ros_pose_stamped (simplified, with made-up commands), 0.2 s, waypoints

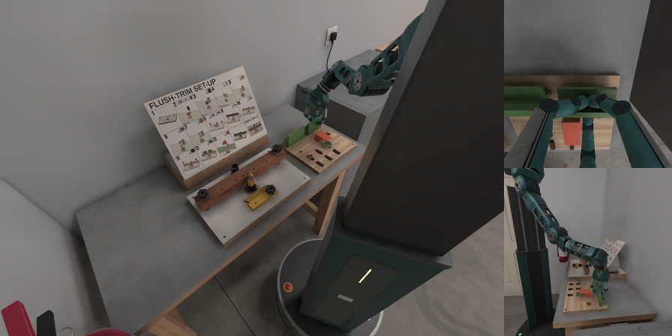R 480 257 56, 0 0 -100, 50 -86 0, 6, tips 0 -8 149, 6 4 152, -16 9 152. Base. Camera -474 179 709, 63 28 -72, 36 -93 -5
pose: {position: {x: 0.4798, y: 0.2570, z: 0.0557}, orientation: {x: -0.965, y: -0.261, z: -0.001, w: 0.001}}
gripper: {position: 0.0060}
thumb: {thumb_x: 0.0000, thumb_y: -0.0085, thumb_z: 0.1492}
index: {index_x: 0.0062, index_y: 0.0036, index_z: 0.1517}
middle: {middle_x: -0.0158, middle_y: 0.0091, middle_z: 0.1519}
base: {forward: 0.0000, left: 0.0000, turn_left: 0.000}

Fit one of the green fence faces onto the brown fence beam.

pose: {position: {x: 0.4789, y: 0.2576, z: 0.0894}, orientation: {x: -0.966, y: -0.258, z: -0.001, w: 0.001}}
gripper: {position: 0.0000}
thumb: {thumb_x: 0.0000, thumb_y: -0.0010, thumb_z: 0.1449}
index: {index_x: -0.0108, index_y: -0.0063, index_z: 0.1399}
middle: {middle_x: 0.0031, middle_y: -0.0018, middle_z: 0.1411}
base: {forward: -0.0001, left: 0.0000, turn_left: 0.000}
